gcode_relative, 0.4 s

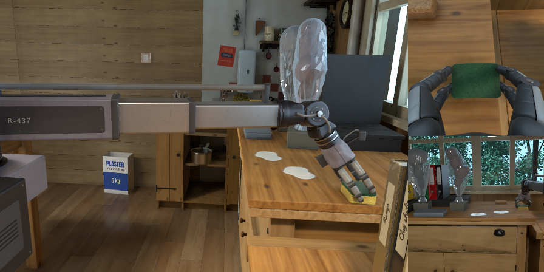R 259 -951 32, 1 -60 -80, -100 -1 0, 79, tips 18 -50 147, 18 44 147, -18 49 146, -18 -49 146. Camera -643 -578 376, 97 6 -23, 7 -100 2

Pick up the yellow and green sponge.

G91 G1 X0.0 Y0.2 Z0.4 A0.0 B0.0 C0.0 S71.0
M100 (thumb) 0.0 2.5 0.7
M100 (index) 0.0 -2.4 0.0
M100 (middle) 0.0 -2.1 0.0
M100 (ring) 0.0 1.8 0.0
